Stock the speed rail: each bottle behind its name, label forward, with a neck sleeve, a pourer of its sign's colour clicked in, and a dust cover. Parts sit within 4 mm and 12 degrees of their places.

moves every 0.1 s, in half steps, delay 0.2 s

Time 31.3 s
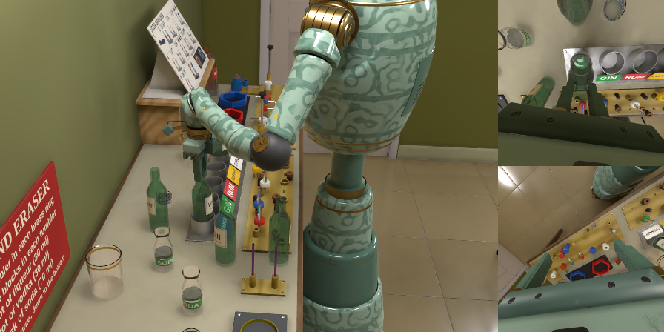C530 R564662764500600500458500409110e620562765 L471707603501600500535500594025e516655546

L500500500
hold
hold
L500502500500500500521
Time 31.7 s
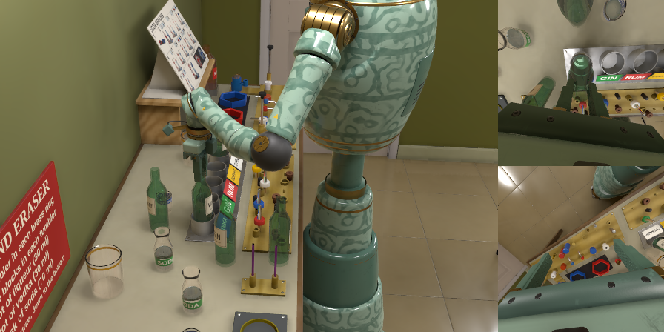C530 R564662764500600500458500409110e620562765 L471707603500600500535500594025e516655546

hold
hold
hold
hold
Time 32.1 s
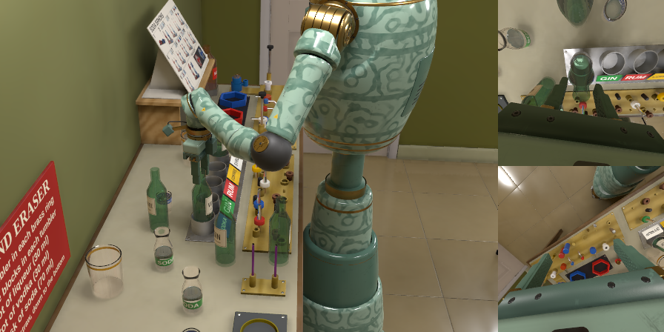C530 R564662764500600500458500409110e620562765 L471707603500600500535500594046e516655546

hold
L500474500500496500500
L500446500500492500503
L498426499500490500500
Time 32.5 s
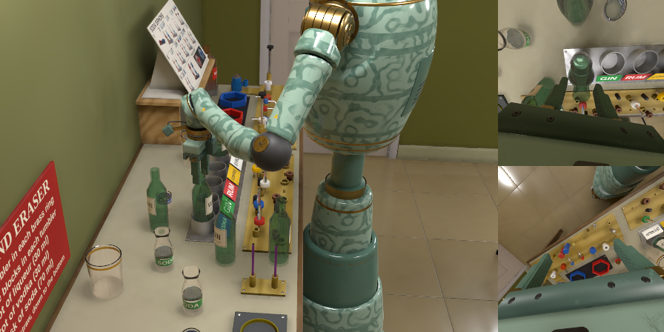C530 R564662764500600500458500409110e620562765 L471707603500600500535500594046e516655546

L491420501500488500500e460460487
L467428503500486500500e454466502
L441448503500484500500e451474518
L424484503500484500500e461496535
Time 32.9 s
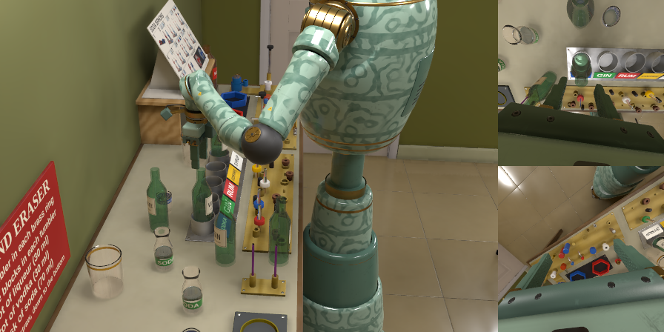C530 R564662764500600500458500409110e620562765 L470692603500600500528500596049e509648542

L415512504500486500503e471514549
L417530505500486500500e476522557
L421538505500488500500e480524559
L439536503499490502500e485520550
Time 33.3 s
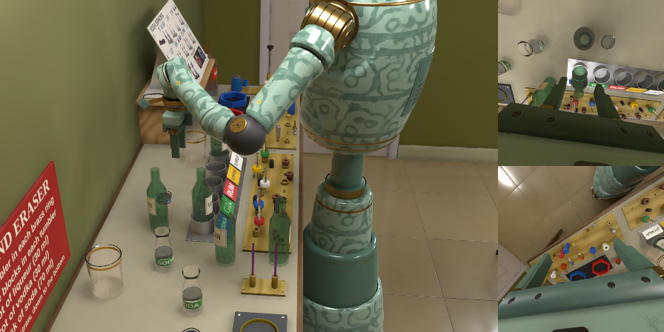C530 R564662764500600500458500409110e620562765 L454687603500600500517500599052e501646549

L459526502499492502500
L476514502
L494506500
hold
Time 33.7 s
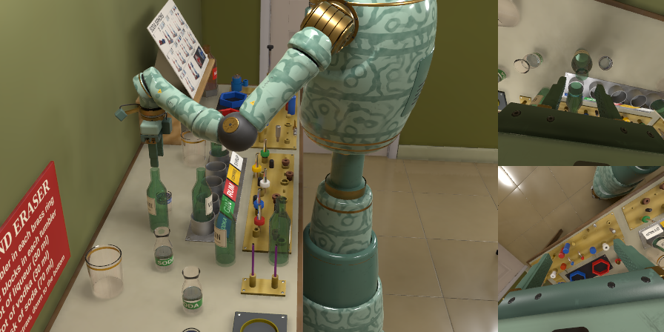C530 R564662764500600500458500409110e620562765 L440694604501600500508500600052e497649560

hold
L498518499
L498536499
L500540500
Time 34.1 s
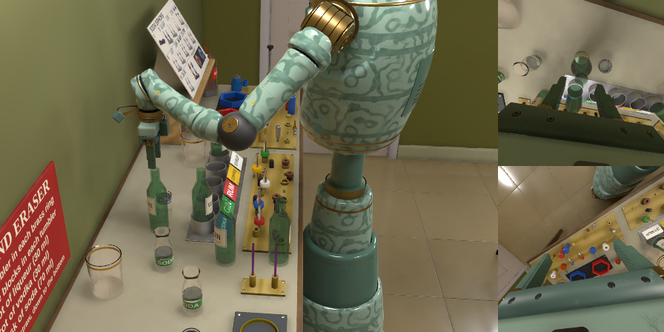C530 R564662764500600500458500409110e620562765 L440695604500600500508500600052e496650561

L500538500501500503500
L500536500
L500528500
L500516500
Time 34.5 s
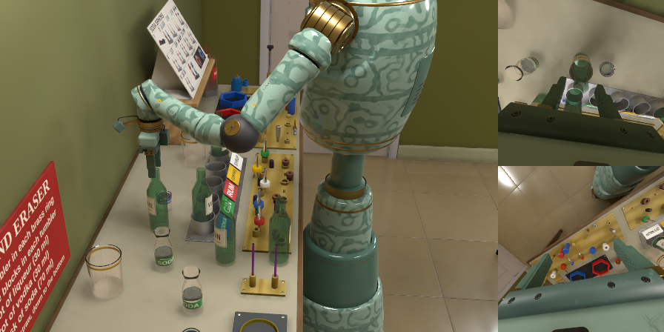C530 R564662764500600500458500409110e620562765 L439703604500600500508500600052e498652563

hold
L503500499
L503500499500500500460
L500500500500500500460
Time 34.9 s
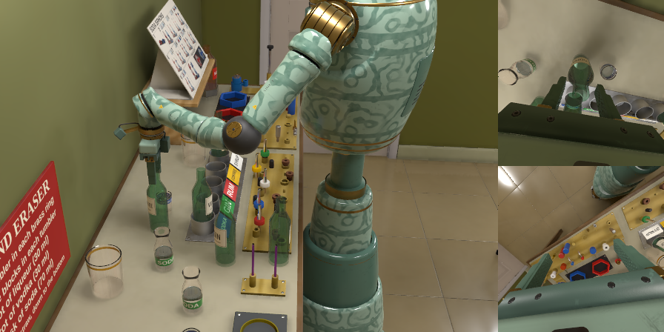C530 R564662764500600500458500409110e620562765 L439707604499600500508500600052e499654563

L500498500500500500460
L500498500500500500490
L500498500500500500490
L500498500500500500490
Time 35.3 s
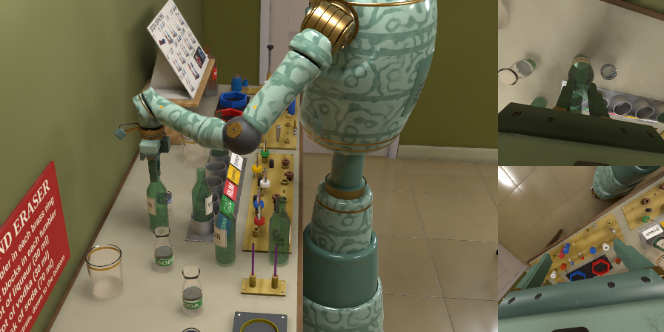C530 R564662764500600500458500409110e620562765 L439708604499600500508500600025e499654563

hold
hold
hold
hold
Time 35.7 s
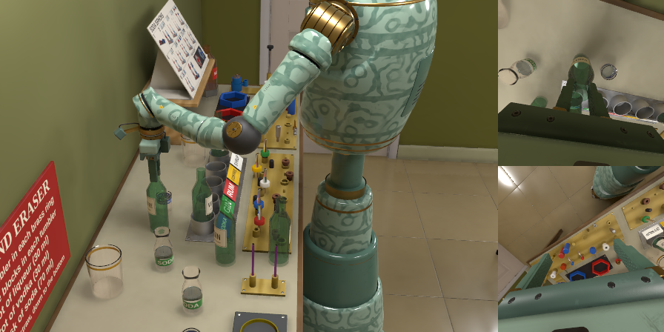C530 R564662764500600500458500409110e620562765 L439708604499600500508500600025e499654563

L500482500500490500500
L500464500500478500500
L501452498500470500500e493492495
L501444498500466500500
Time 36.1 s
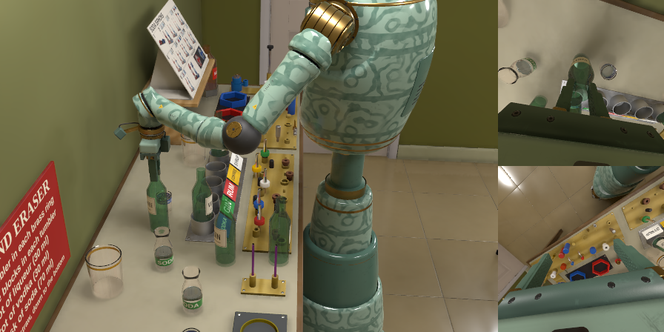C530 R564662764500600500458500409110e620562765 L439707604500600500507500600025e499653563

L500440500500464500500
L500440500500462500500
L500442500500462500500
L500442500500464500500
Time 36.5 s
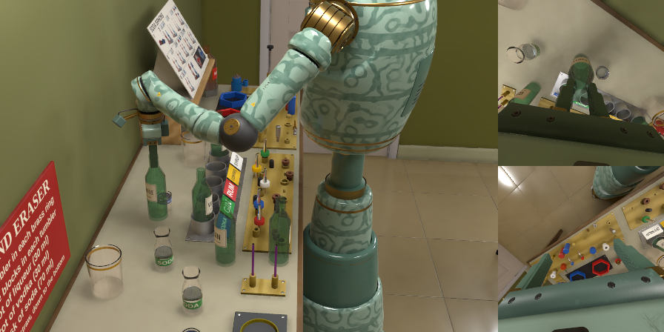C530 R564662764500600500458500409110e620562765 L439696604499600500484500599025e497650561

L501446503500464500500
L501450509502462501500
L503456516502462501500
L503462520500464500500
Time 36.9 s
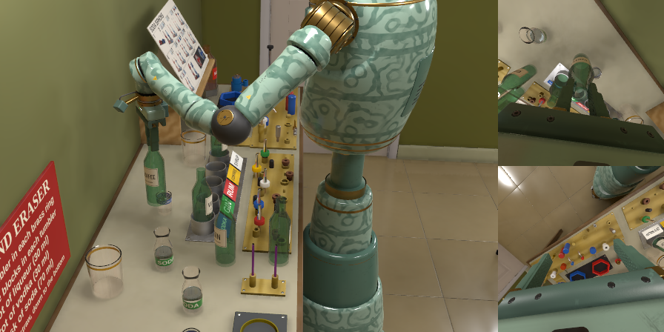C530 R564662764500600500458500409110e620562765 L439683604499600500454500589025e493644558

L503470525501464498500e481480510
L504474529501464498500e484484515
L506478536500464500500
L506482541500462500500
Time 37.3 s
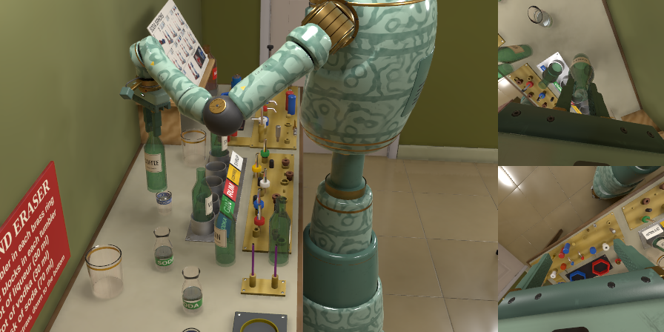C530 R564662764500600500458500409110e620562765 L440674609500600500431500572025e488638558

L506486545502464501500
L506490545502466501500
L506494541500470500500
L505496532500478500500
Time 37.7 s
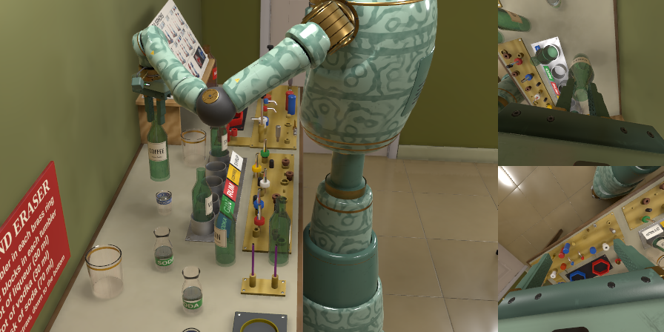C530 R564662764500600500458500409110e620562765 L441671616500600500415500553025e484634562

L503498516502488501500
hold
L502498501500500500500
hold
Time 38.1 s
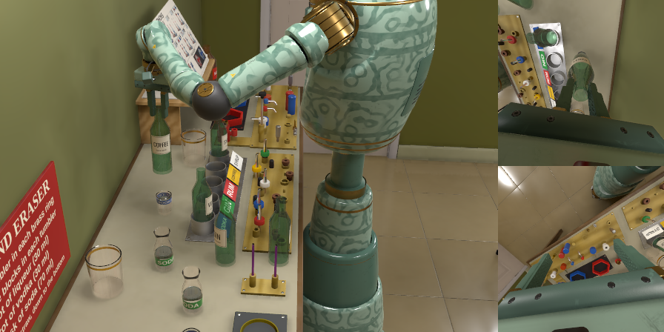C530 R564663764500600500458500409110e620562765 L442670624500600500406500535025e482633566

hold
hold
hold
B499498500
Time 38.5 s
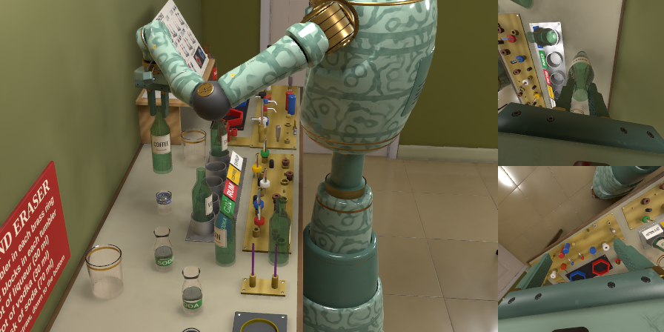C530 R564662764500600500458500409110e620562765 L442670625500600500406500534025e482633567

B497493500
B494486500
B491479500
B489473500
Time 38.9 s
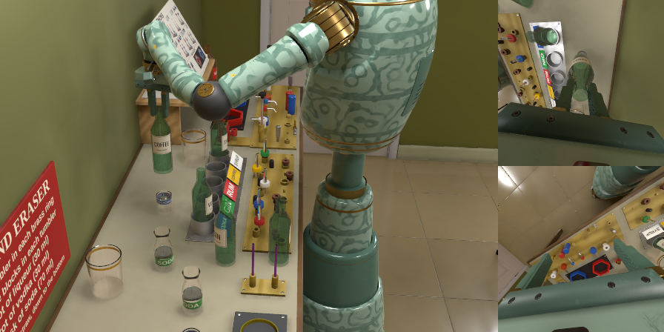C530 R565662764500600501458501409110e621562766 L443670625500600500406500534025e483633568

B487469501
B485465501
B484464501
B484463500
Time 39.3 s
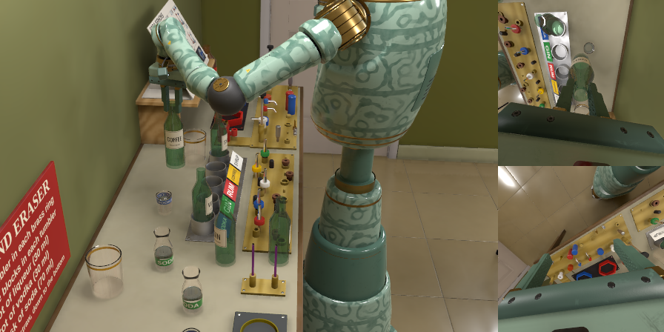C530 R572662772500600500458501409110e630562774 L450670632500600500406500534025e492633576

B485464500
B486467500
B488472501
B490477500
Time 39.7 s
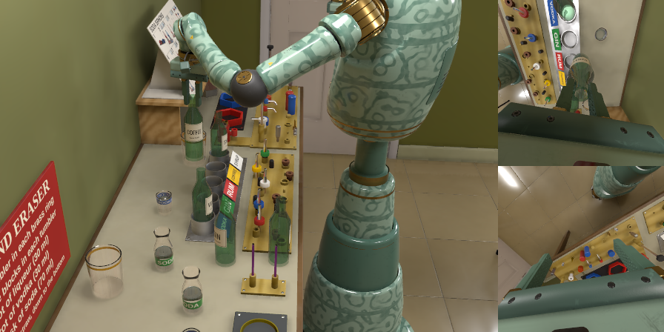C530 R587662785500600500459500409110e642562786 L465670645499600500406499534025e505633587

B493483500
B496490500
hold
hold
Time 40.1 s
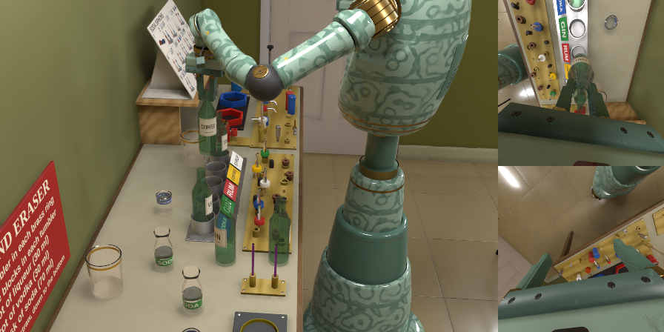C530 R595663793500600500459500409110e651562794 L474670653499600500406499534025e514633595

hold
hold
hold
L502498501
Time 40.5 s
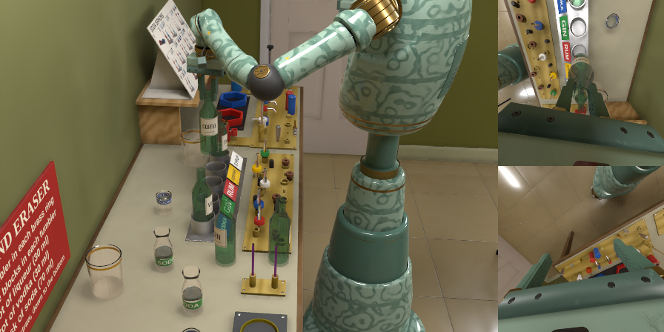C530 R596662793500600500459500409110e651562794 L474670653500600500406500534025e514633595

hold
hold
hold
hold
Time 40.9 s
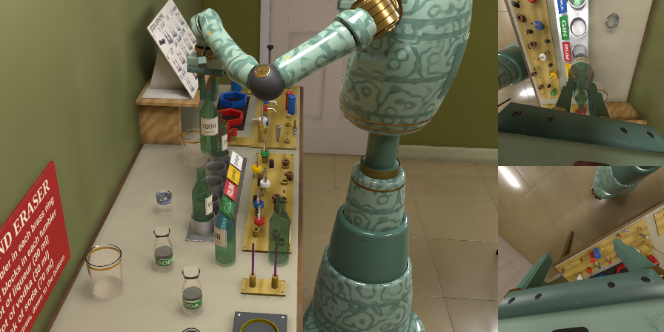C530 R596663793500600500459500409110e651562794 L474670653499600500406499534025e514633595

L504498512500490500500
L504500523500478500500
L506500530500470500500
L507500533500466500500
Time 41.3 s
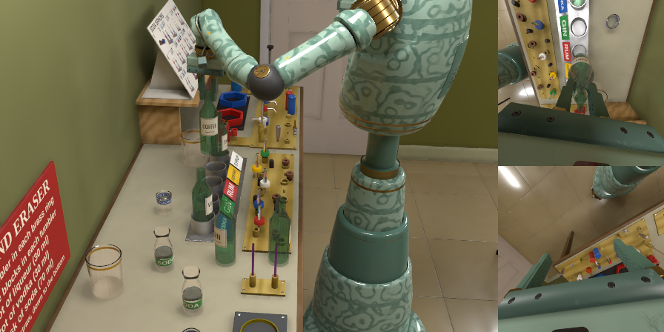C530 R596662793500600500459500409110e651562794 L474670654500600500405500531025e514633596

L507504533500464500500
L508506531500464500500
L506506530500464500500
L505508527502464501500
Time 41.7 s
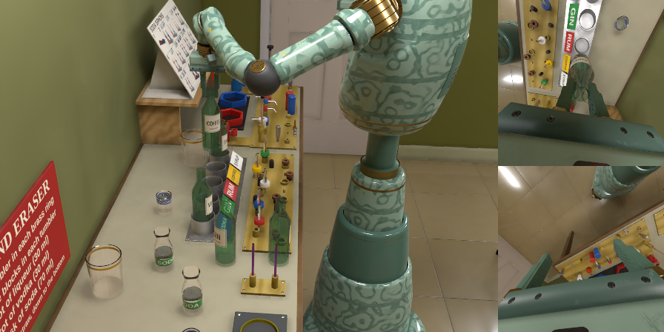C530 R596662793500600500459500409110e651562794 L476671661500600500400500507025e512632601

L505510526502464501500e500508522
L506512524501462498500
L505514521500464500500
L505516521500464500500
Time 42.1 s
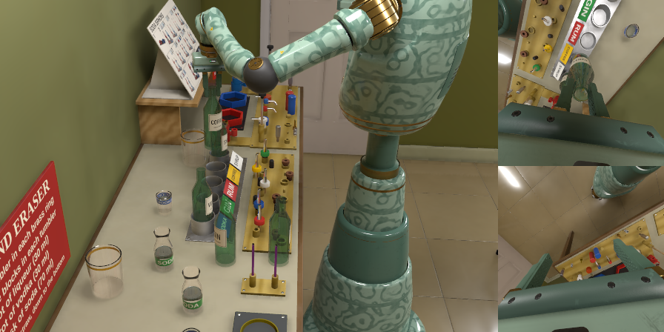C530 R596662793500600500459500409110e651562794 L476673666499600500402499482025e511632605

L504520517500464500500
L503522514500464500500
L502524511500464500500
L503528510502462501500
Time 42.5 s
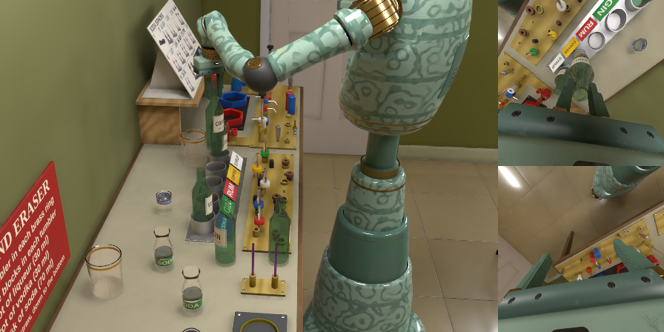C530 R596662793500600500459500409110e651562794 L478677672500600500412500452025e511633609

L502532505502464501500
L502534501500466500500
L500528500500470500500
L500522500500478500500
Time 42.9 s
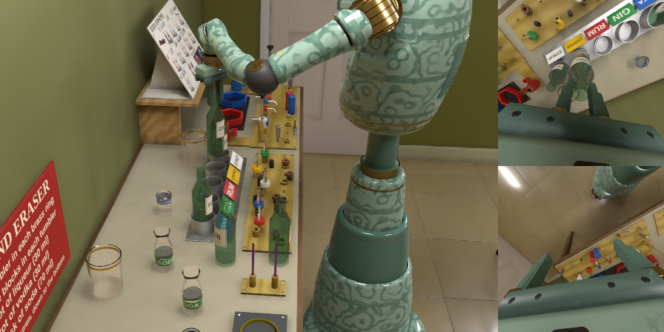C530 R596662793500600500459500409110e651562794 L478684674500600500429500429025e512636611

L503510499500488500500
L503502499
hold
hold
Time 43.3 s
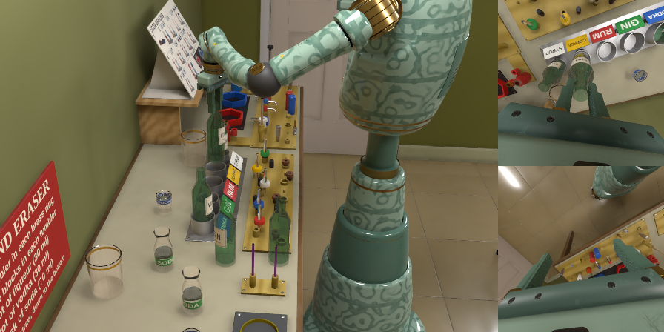C530 R596662793500600500459500409110e651562794 L478689674500600500442500419025e514638611

L499512497
L497528497e511518506
L499538497e512524507
L501544498
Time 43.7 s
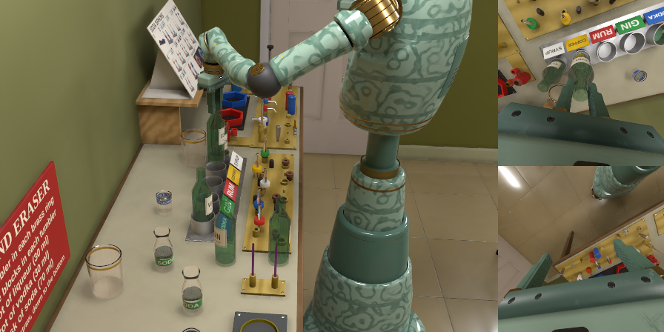C530 R596662793500600500459500409110e651562794 L478689674500600500442500418025e514638611

L500548500
L500550500
L501544498
L503532499
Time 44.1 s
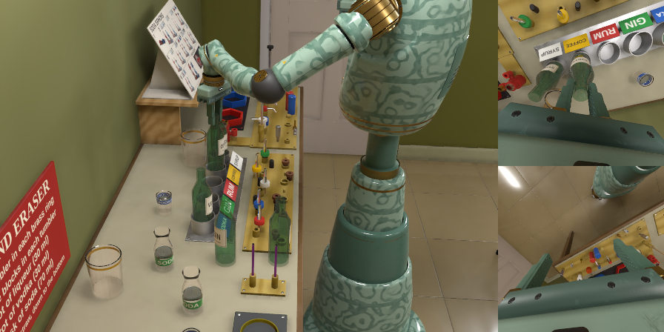C530 R596662793500600500459500409110e651562794 L477698674500600500442500418025e517643613

L502514501
hold
L501500498
hold
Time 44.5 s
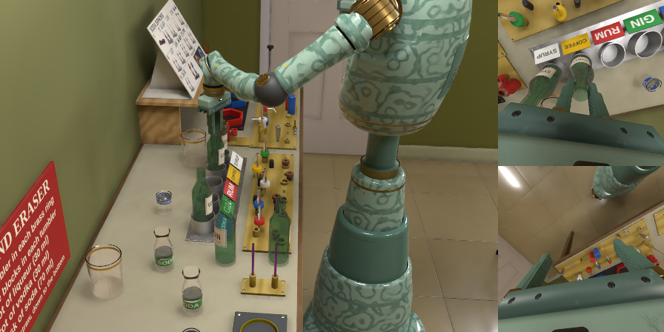C530 R596662793500600500459500409110e651562794 L477707674500600500442500418025e518646614

L501502498500500500520
hold
hold
hold
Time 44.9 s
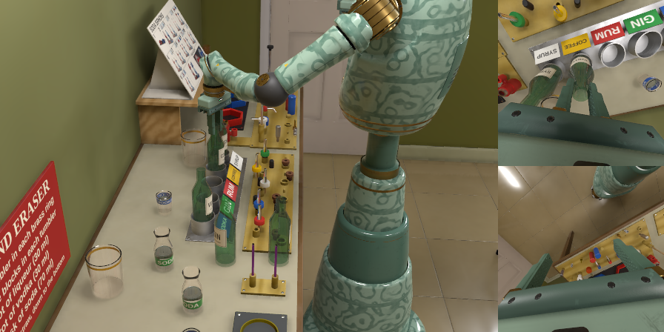C530 R596662793500600500459500409110e651562794 L478707674500600500442500418028e518646614

L500498500
hold
hold
hold
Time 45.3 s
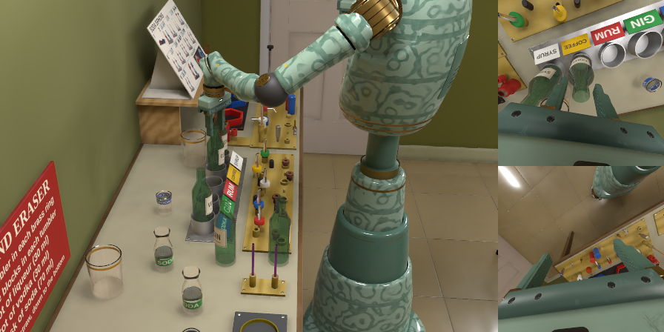C530 R596662793500600500459500409110e651562794 L478707674500600500442500418045e519646614

L500468500500494500500
L501436498500490500500
L505414487500486500500
L514414469500482500503
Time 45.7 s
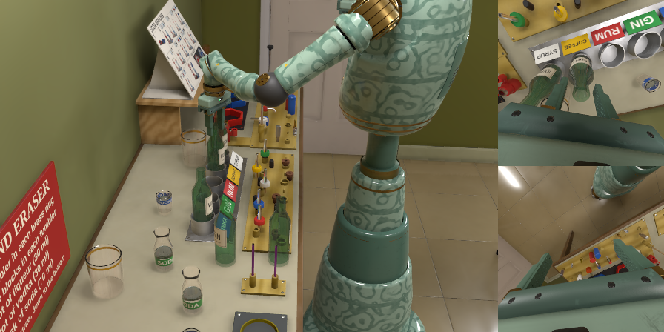C530 R596662793500600500459500409110e651562794 L478705674500600500444500417045e518645613

L524434441500480500500
L536462415499482497500
L543484403499484497500
L544496401501484498500
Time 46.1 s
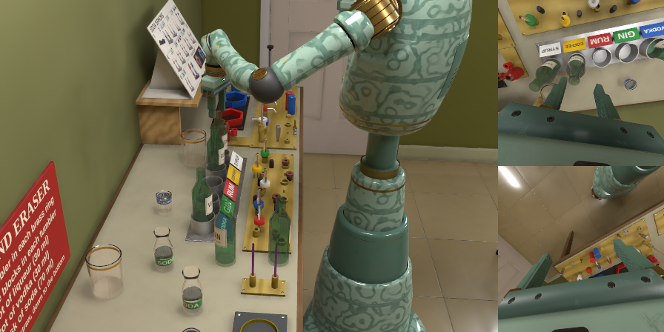C530 R596663793500600500459500409110e651562794 L480688667499600500455500411048e515638603

L544502401501484498500
L544504399499484497500
L544506399498484499500
L546506400498484499500
